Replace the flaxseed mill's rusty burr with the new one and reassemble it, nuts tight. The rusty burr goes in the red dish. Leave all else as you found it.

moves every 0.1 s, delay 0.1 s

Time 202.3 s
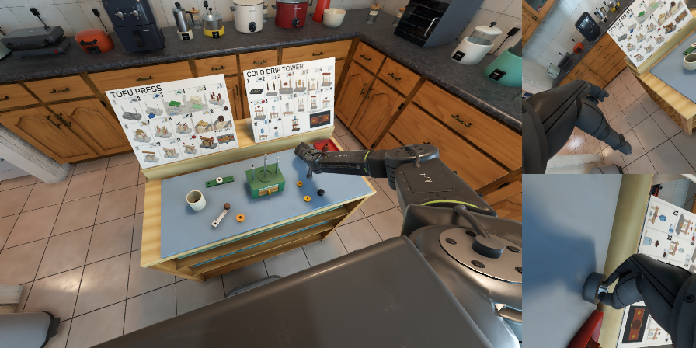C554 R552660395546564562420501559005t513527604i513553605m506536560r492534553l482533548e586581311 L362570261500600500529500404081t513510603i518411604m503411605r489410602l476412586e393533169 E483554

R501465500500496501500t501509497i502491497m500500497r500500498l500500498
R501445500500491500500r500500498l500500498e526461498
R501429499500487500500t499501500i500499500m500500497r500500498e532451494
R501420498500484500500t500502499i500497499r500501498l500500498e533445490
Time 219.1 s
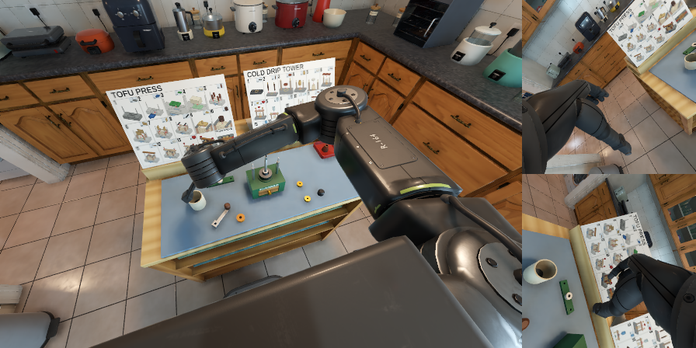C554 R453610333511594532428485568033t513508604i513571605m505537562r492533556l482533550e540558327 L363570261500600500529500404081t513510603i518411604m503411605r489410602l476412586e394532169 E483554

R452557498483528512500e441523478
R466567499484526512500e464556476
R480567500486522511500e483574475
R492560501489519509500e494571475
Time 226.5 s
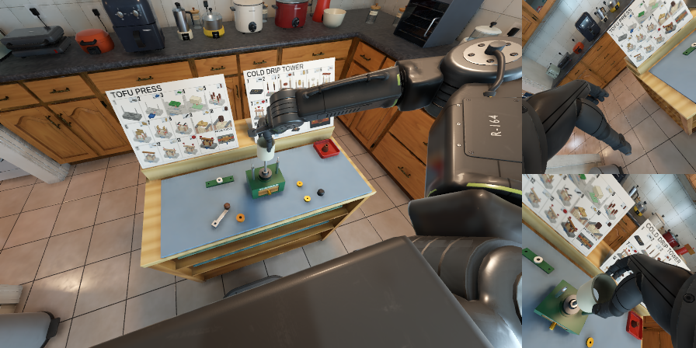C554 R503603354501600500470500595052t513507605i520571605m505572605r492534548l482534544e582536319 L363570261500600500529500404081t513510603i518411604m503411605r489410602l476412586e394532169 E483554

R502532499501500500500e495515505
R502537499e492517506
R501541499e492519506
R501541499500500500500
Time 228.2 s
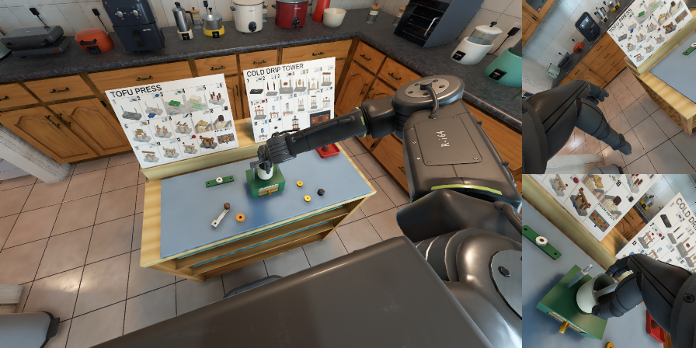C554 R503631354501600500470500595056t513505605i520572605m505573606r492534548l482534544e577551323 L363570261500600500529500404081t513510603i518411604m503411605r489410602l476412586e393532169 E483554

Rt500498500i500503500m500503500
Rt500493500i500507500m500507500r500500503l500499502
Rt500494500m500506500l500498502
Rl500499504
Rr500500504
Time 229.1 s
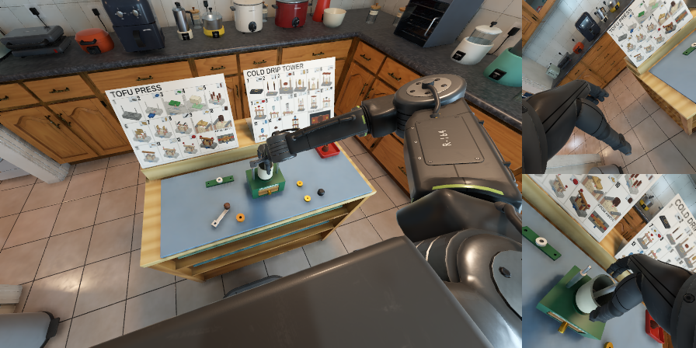C554 R503629354501600500470500595070t512498604i520580605m505581606r492534554l482533548e577550322 L363570261500600500529500404081t513510603i518411604m503411605r489410602l476412586e393532169 E483554

R500453499l500500502
R499450499
R485455501e492474500
R463467503e468478509
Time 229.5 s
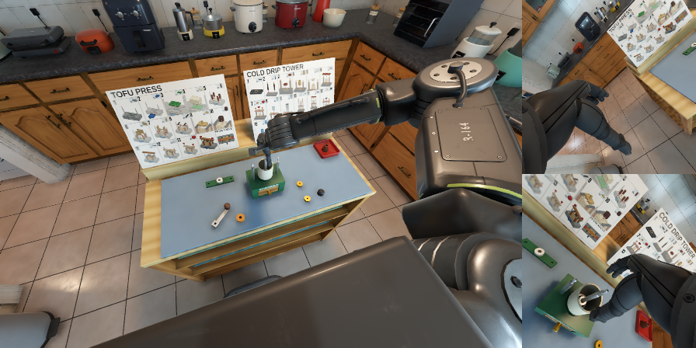C554 R503614354501600501470500595070t512498605i520580605m505581606r492534555l482533550e580543321 L363570261500600500529500404081t513510603i518411604m503411605r489410602l476412586e393532169 E483554

R440480505
R425491506
R420500506e422505515
R420510505500500501500e422511509
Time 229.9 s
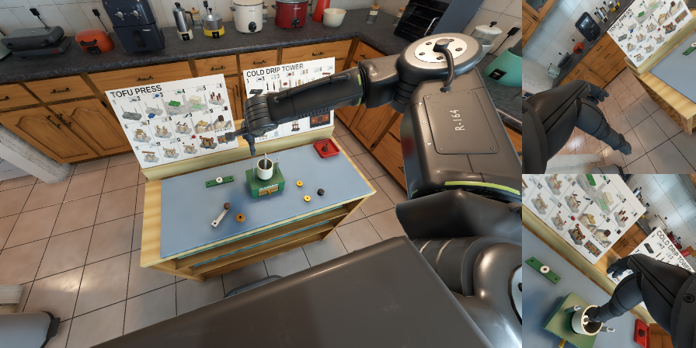C554 R487605356502600500470500595070t512498605i520580605m505581606r492534555l482533550e565537325 L362570261500600500529500404081t513510603i518411604m503411605r489410602l476412586e393532169 E483554

R427524504e424522504
R437542503e432533499
R453559503501500502500e446542496
R471572502e458550494
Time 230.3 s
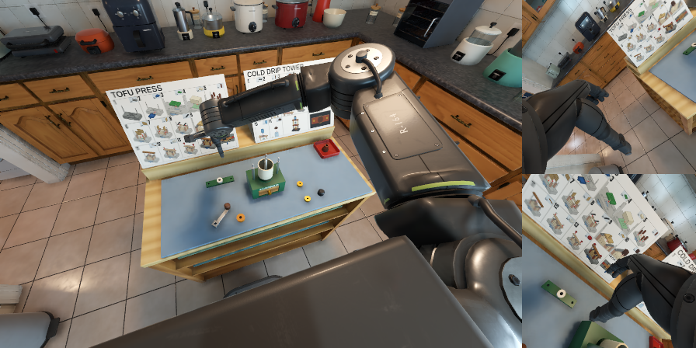C554 R462612357502600499470501595070t512498605i520580605m505581606r492534555l482533550e540543327 L363570261500600500529500404081t513510603i518411604m503411605r489410602l476412586e394532169 E483554

R486579501e471553492
R496582499e477555490
R500576498e484554487
R502564498e490552486
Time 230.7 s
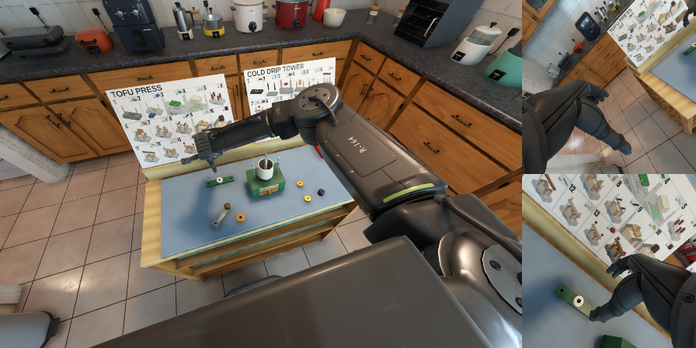C554 R454636358501600499470501595070t512498605i520580605m505581606r492534555l482533550e528559325 L363570261500600500529500404081t513510603i518411604m503411605r489410602l476412586e394532168 E483554

R502545499501500501500
R503526499
R503511499
hold
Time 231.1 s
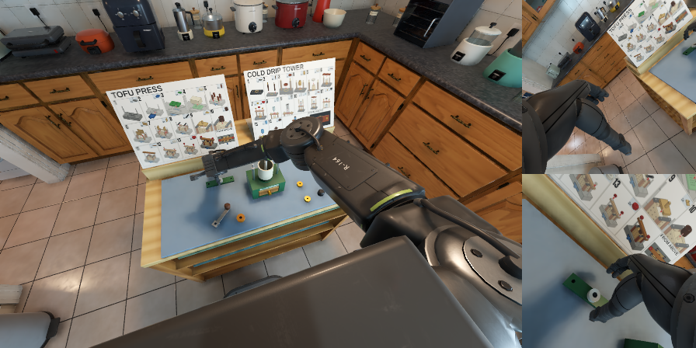C554 R453654358501600500470500595070t512498605i520580605m505581606r492534555l482533550e525573321 L363570261500600500529500404081t513510603i518411604m503411605r489410602l476412586e394532168 E483554

hold
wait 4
R502500500
hold
hold
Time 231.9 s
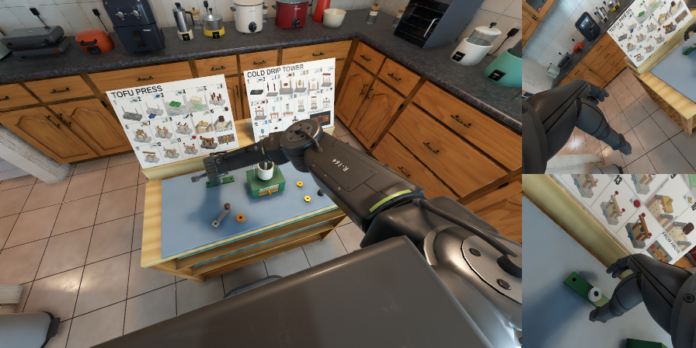C554 R454655358500600500470500595070t512498605i520580605m505581606r492534555l482533550e526574321 L363570261500600500529500404081t513510603i518411604m503411605r489410602l476412586e394532169 E483554

R501499500
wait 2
R501504499t500503500i500497500m500498500
R501509499t500508500i500492500m500492500
R501514499t500512500i500488500m500488500
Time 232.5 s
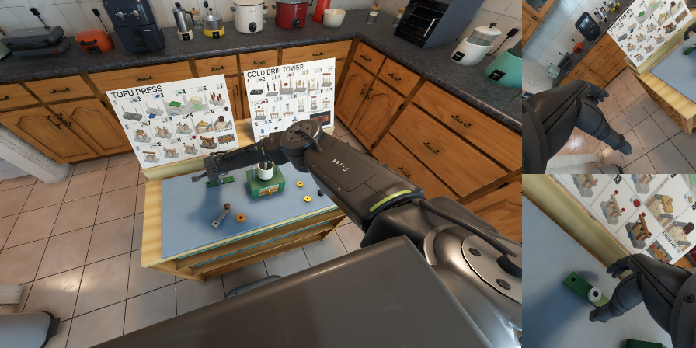C554 R454656358500600500470500595069t513498605i520580605m505581606r492534555l482533550e526574321 L363570261500600500529500404081t513510603i518411604m503411605r489410602l476412586e394532169 E483554

R501517500500501500500t500511500i500489500m500488500
R501518499t500502500i500499500m500499500
R502517499t500508500i499496500m500497499r500500499l501500499
R502514499t500503500i500498500m500497500r500500501l501500500
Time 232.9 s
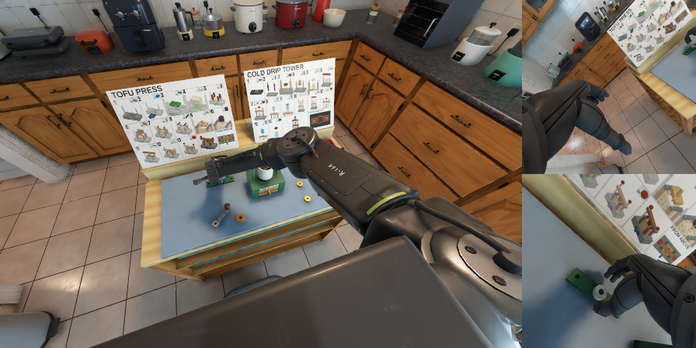C554 R454661358500600500471500596046t513510605i520568605m505569606r492534555l482533550e524578319 L363570261500600500529500404081t513510603i518411604m503411605r489410602l476412586e394532169 E483554

R501511500t500504500i500497500m500496500r499500500
R501507499t501510498i500493499m500492499r500500498l500500498
Rt500500499i500499500m500499500r499500500l499500500
Rt500498500r500500501l500500501
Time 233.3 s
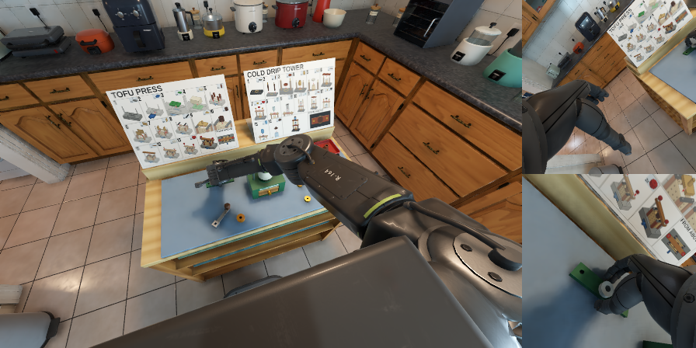C554 R454665358500600500471500596038t513515604i520565605m505565605r492534555l482533550e522581317 L363570261500600500529500404081t513510603i518411604m503411605r489410602l476412586e394532169 E483554

hold
hold
Ri500501500
Rt500505500i500495500m500495500
hold
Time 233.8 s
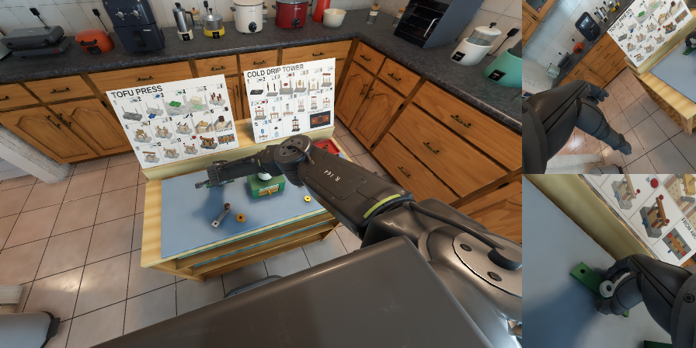C554 R454666358500600500471500596040t513513604i520565605m505565605r492534556l482533550e522581317 L363570261500600500529500404081t513510603i518411604m503411605r489410602l476412586e394532169 E483554

Rt500505500i500495500m500495500
Rt500504500i500494500m500495500
Rt500504500i500494500m500495500
Rt500504500i500494500m500495500
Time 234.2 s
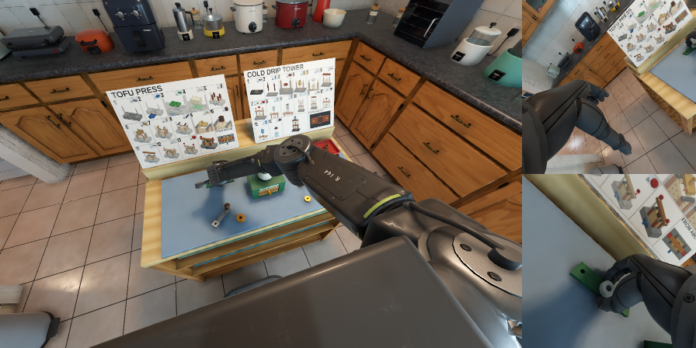C554 R454666358500600500471500596029t513518604i520559606m505560605r492534556l482533550e522581317 L363570261500600500529500404081t513510603i518411604m503411605r489410602l476412586e394532169 E483554

Rt500501500i500500499m501500500
Rt500506499i499495499m500497499r500500499l500500499
Rt501513497i499492498m500494498r500500497l500500498
Rt501518495i498489497m500491496l501500498
R501494499l501500498
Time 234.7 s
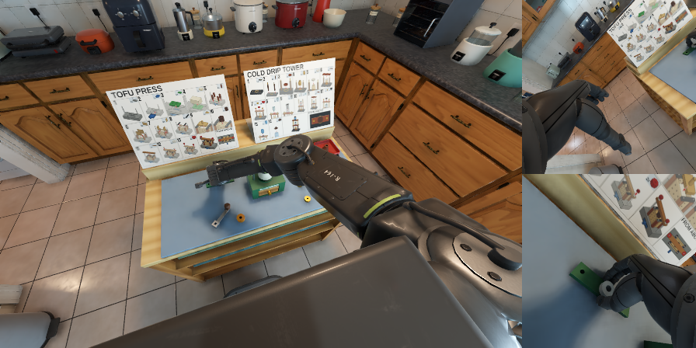C554 R454666358500600500471500596024t513521604i520557606m505557606r492534554l482533549e522581317 L363570261500600500529500404081t513510603i518411604m503411605r489410602l476412586e394532169 E483554

R501483499t502518495i499489497m500490497r500500498l501500498
R501465500m499491497r500500498e511476513
R502446501r500500498l500500498e513463519
R502431500r500500498l500500498e517454520
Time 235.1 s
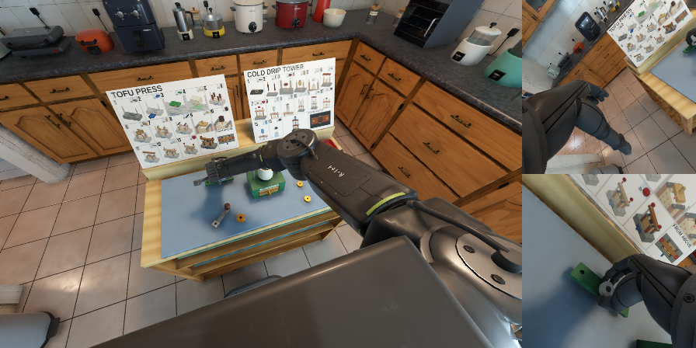C554 R454659358500600500471500596023t513521605i521556605m505556605r492534552l483533547e524578318 L363570261500600500529500404081t513510603i518411604m503411605r489410602l476412586e394532168 E483554

R503421500e520449518
R508417499499499500500r500500498l500500498e522449516
R515416498e530447513
R529422497e540450511 Le499500501
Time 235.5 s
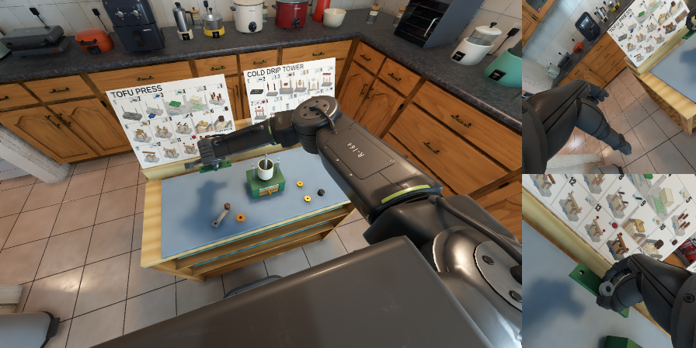C554 R455634358500600500471500596023t513520605i521556605m505556605r492533550l482533545e531562325 L363570261500600500529500404081t513510603i518411604m503411605r489410602l476412586e394532168 E483554

R545431495t502519494r500501499l500501499e552454507
R560447494e563464503 Le499499502
R572463493e573473497
R580480493500499499500e578483491
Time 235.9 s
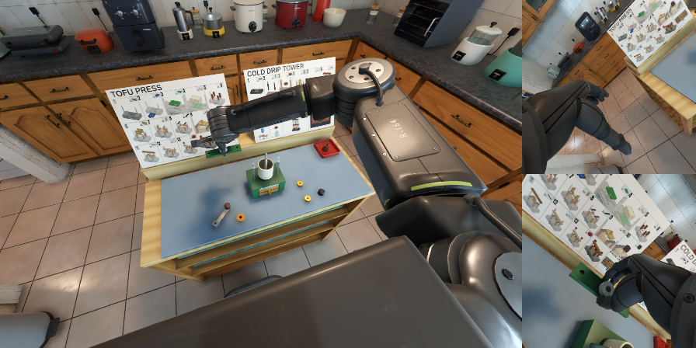C554 R469612357499600500470500595023t513521604i521556605m505556605r492534548l482534544e547547328 L363570261500600500529500404081t513510603i518411604m503411605r489410602l476412586e394532169 E483554

R584494492r500501499l500501499e577493485
R577501492e572500481
R565504493e559502480
R546504495e540502484
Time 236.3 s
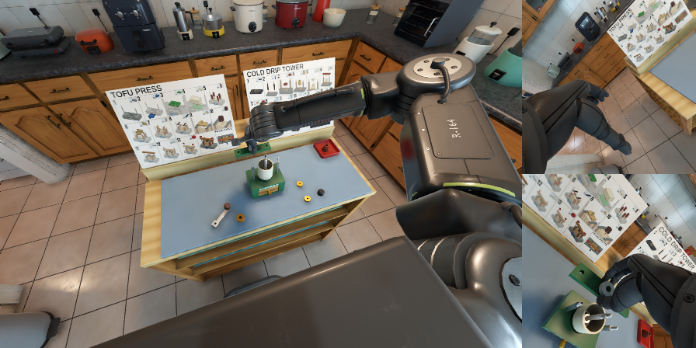C554 R495610355500600501469499595023t513521604i521556605m505556605r492535547l482535543e572543324 L363570261500600500529500404081t513510603i518411604m503411605r489410602l476412586e394532169 E483554

Rr499501499
hold
R503499499
hold
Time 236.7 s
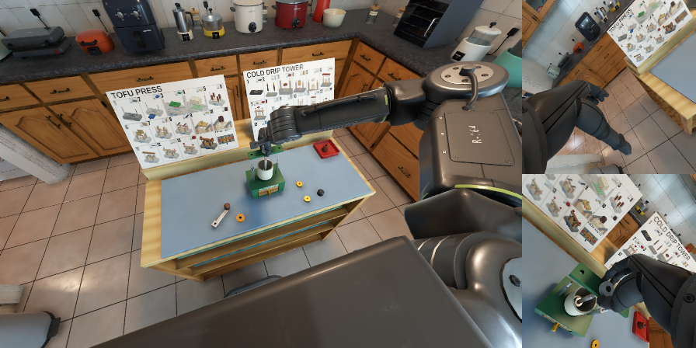C554 R503612354500600500469500595023t513521604i521556605m505556605r491536547l482535543e582544320 L362570261500600500529500404081t513510603i518411604m503411605r489410602l476412586e393532169 E483554

hold
hold
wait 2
R501503500
R501507500500501501500
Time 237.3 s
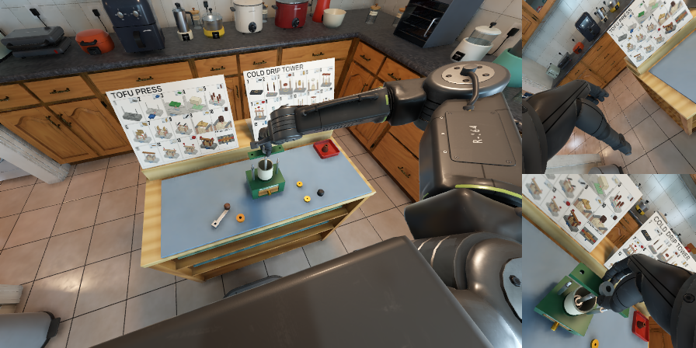C554 R504611354500600500469500595023t513521604i521556605m505556605r491536547l482535543e583544320 L363570261500600500529500404081t513510603i518411604m503411605r489410602l476412586e394532169 E483554

R501512500
R501514500
R501517499
R501519499
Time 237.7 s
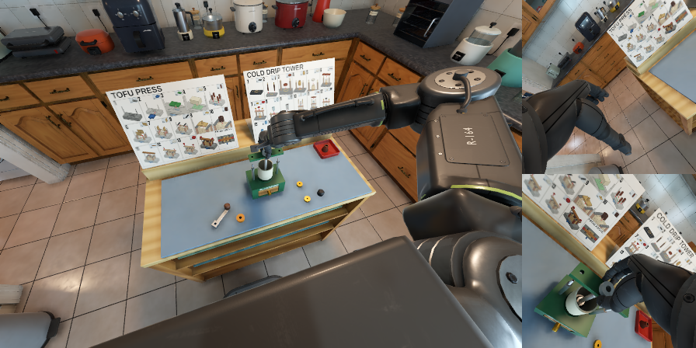C554 R504616354500600500470500595023t513521604i521556605m505556605r491536547l482535543e582546320 L363570261500600500529500404081t513510603i518411604m503411605r489410602l476412586e394532169 E483554

R501520498
R501518499
R501517499
R501516499e496507502
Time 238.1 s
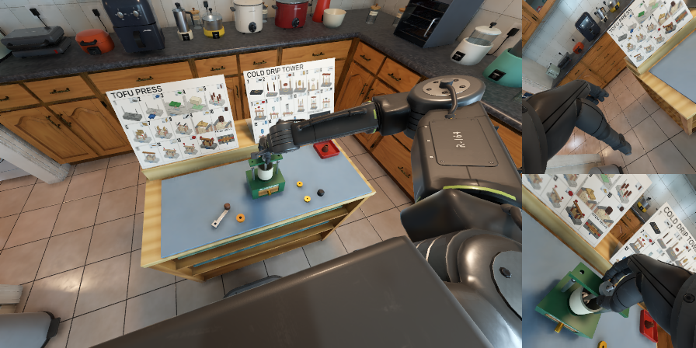C554 R504622354500600500470500595023t513521604i521556605m505556605r491536547l482535543e581550321 L363570261500600500529500404081t513510603i518411604m503411605r489410602l476412586e394532169 E483554

R501515499e496505502
R501513499
R501509499
hold
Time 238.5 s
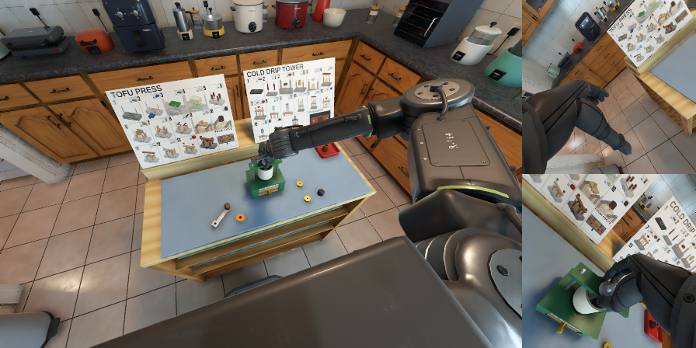C554 R503627354499600500470500595023t513521604i521556605m505556605r491536547l482535543e580552321 L363570261500600500529500404081t513510603i518411604m503411605r489410602l476412586e394532169 E483554

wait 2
Rt501510498i499495499m500496499
Rt500499500i500499500m500499500
Ri500501500m500501500
Rt500499500i500502500m500502500
Rt500499500i500502500m500502500
Rt500498500i500503500m500503500
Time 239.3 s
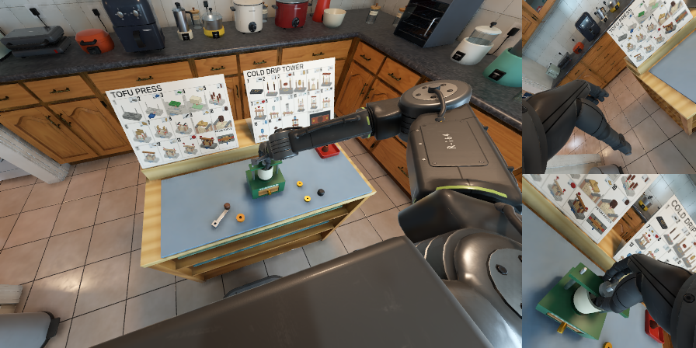C554 R504628354500600500470500595027t513518605i521558606m505558606r491536547l482535543e580552321 L363570261500600500529500404081t513510603i518411604m503411605r489410602l476412586e394532169 E483554

Rt500493500i500507500m500506500r500499503l500499503
Rt500495500
Rt500497500i499504500r500498506l501499505
Rr500500504
R501493499t500501500r500500502l500500502
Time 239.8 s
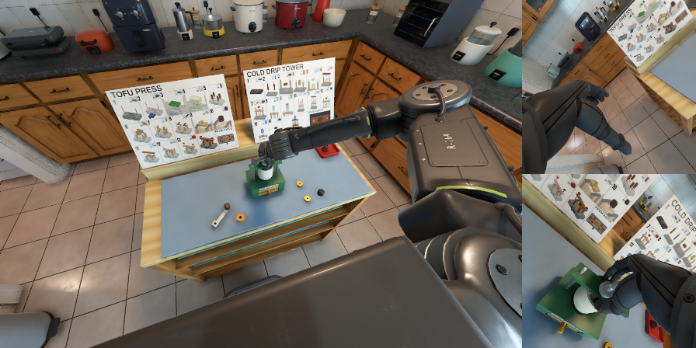C554 R504628354500600500470500595039t512513605i521565606m505564606r491534550l482534546e580552321 L363570261500600500529500404081t513510603i518411604m503411605r489410602l476412586e394532169 E483554

R501482499r500500502l500500501
R501470500l500500501
R501461500
R503456498r500500502l500500501e507476495
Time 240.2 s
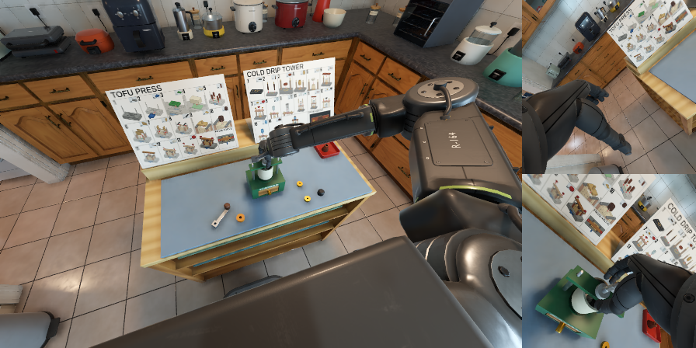C554 R504623354500600500470500595038t513514605i520565606m505564606r491534554l482533548e581550321 L363570261500600500529500404081t513510603i518411604m503411605r489410602l476412586e394532169 E483554

R508453496
R522460491
R542473483500499500500
R560487476500498500500
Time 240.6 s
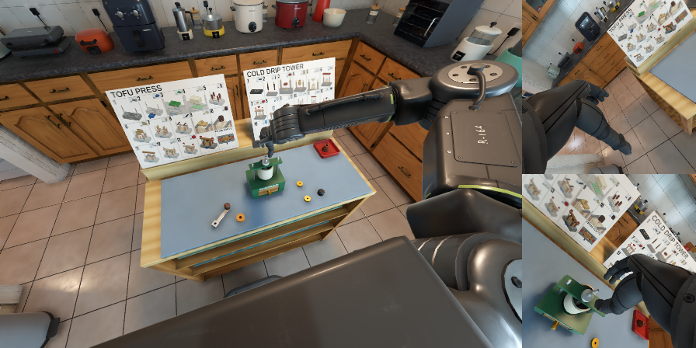C554 R506609353499600500470499595038t513514605i520565606m505564606r491534555l481533549e586543318 L363570261500600500529500404081t513510603i518411604m503411605r489410602l476412586e394532169 E483554

R571496471500497500500
R573505470
R571515470499497499500
R563530473499497499500
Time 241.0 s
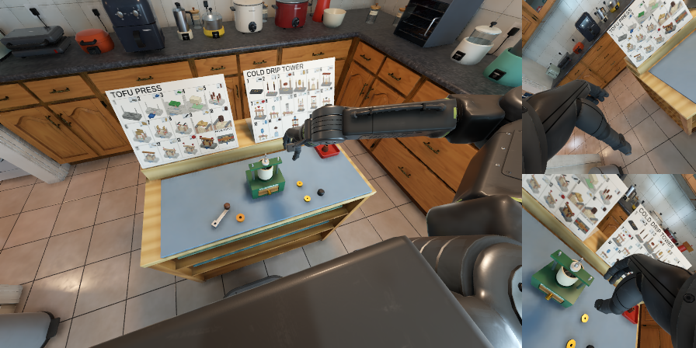C554 R526606345499600501468499595038t513514605i520565606m505564606r491534555l481533549e606546301 L362570261500600500529500404081t513510603i518411604m503411605r489410602l476412586e393532169 E483554

R552546478499497499500
R537560484
R522570491500498499500
R511575495500497499500
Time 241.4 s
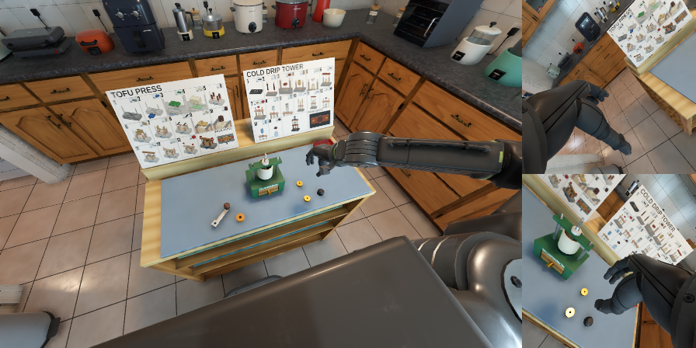C554 R545619338499600500465499594038t513514605i520565606m505564606r491534555l481533549e618553283 L362570261500600500529500404081t513510603i518411604m503411605r489410602l476412586e393532169 E483554

R504577498
R501570498499498500500e482521528
R500558498500498501500e483522523
R500540498
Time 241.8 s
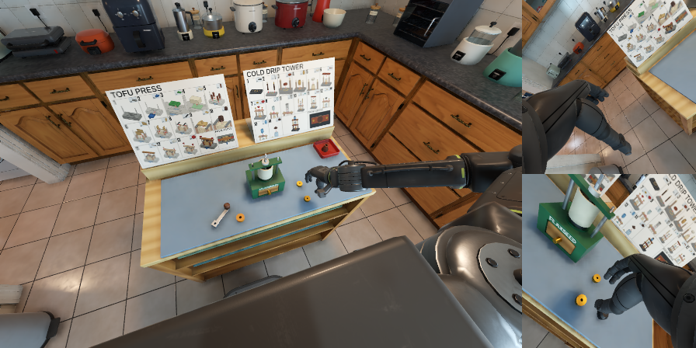C554 R548644337500600500462500593038t513514605i520565606m505564606r491534555l481534549e614557290 L362570261500600500529500404081t513510603i518411604m503411605r489410602l476412586e393532169 E483554

R500522498
R499508498500500500500
hold
hold
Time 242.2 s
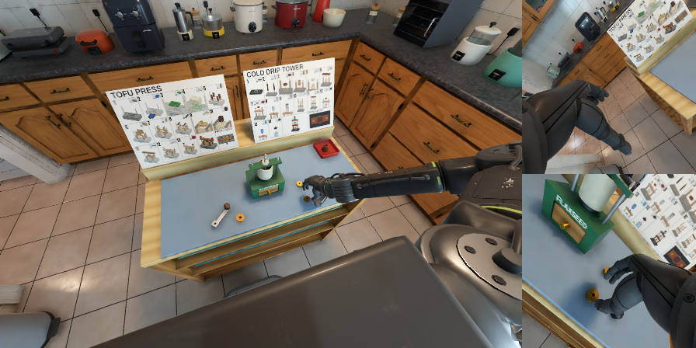C554 R547654336500600500461500592038t513514605i520565606m505564606r491534555l481534549e611562294 L362570261500600500529500404081t513510603i518411604m503411605r489410602l476412586e393532169 E483554

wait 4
R500500500
hold
hold
hold
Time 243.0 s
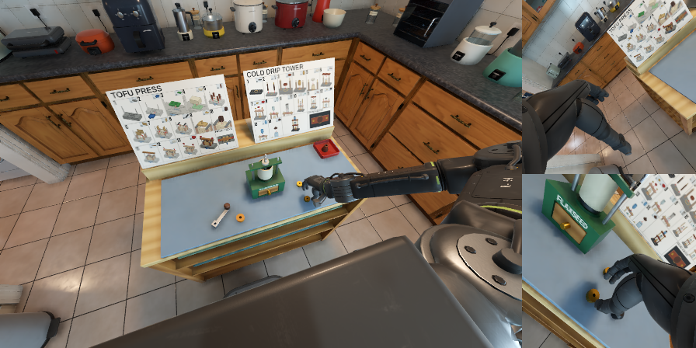C554 R547654336500600500461500592038t513514605i520565606m505564606r491534555l481534549e611562294 L362570261500600500529500404081t513510603i518411604m503411605r489410602l476412586e393532169 E483554

R501510498t500502500i500497500m500498500l501499501
R501521498t500505499i500497499m500497499
R501529498t500502500m500498500
R501528499i500499500m500499500
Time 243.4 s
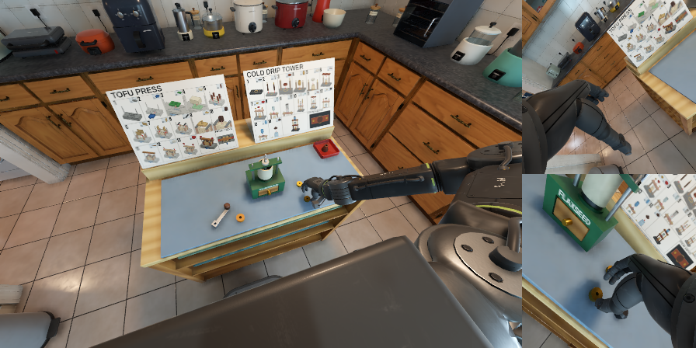C554 R547659336500600500461500592033t513517604i520562605m505562605r491534556l482533550e610564295 L362570261500600500529500404081t513510603i518411604m503411605r489410602l476412586e393532169 E483554

R501519499
hold
hold
hold
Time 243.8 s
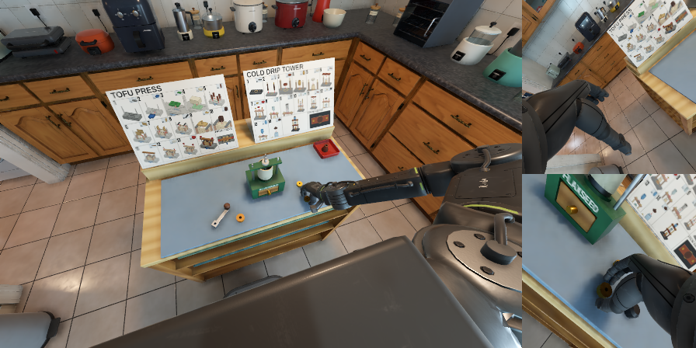C554 R547665336500600500461500592033t513516604i520562606m505562605r491534556l482533550e607568297 L362570261500600500529500404081t513510603i518411604m503411605r489410602l476412586e393532169 E483554

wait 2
Rt500505500i500494500m500495500
hold
Rt500505500i500494500m500495500
Rt500504500i500494500m500494500
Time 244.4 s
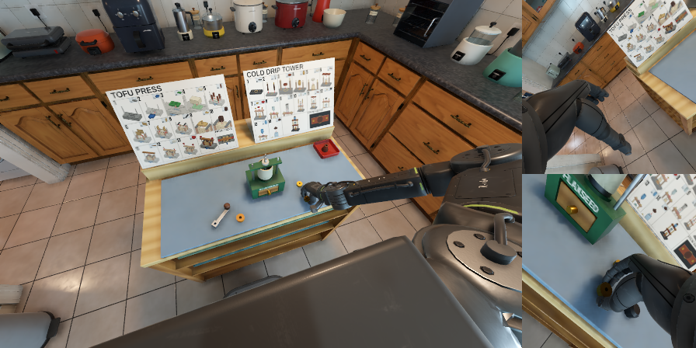C554 R547665336500600500461500592024t513520605i520557606m505558605r491534556l482533550e607568297 L362570261500600500529500404081t513510603i518411604m503411605r489410602l476412586e393532169 E483554

Rt500504500i500494500m500495500
Rt500499500i500499500m500494500
Rt501506499i500497499m500498499
Rt501512497i499494498m500496498r500500497l500500498
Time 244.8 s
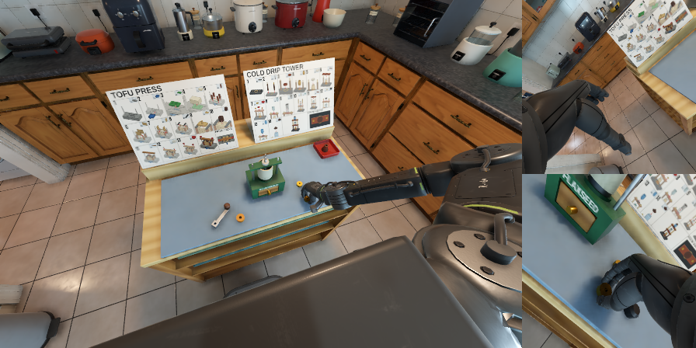C554 R547665336500600500461500592021t512520605i520554606m505554606r491534556l482533550e607568297 L362570261500600500529500404081t513510603i518411604m503411605r489410602l476412586e393532169 E483554

Rt501516496i499493498m500496497l501500498
Rt501512497i499495498m500496498
R500494499t501512497i499493498m500495498r500500498l501500498
R500484499r500500498
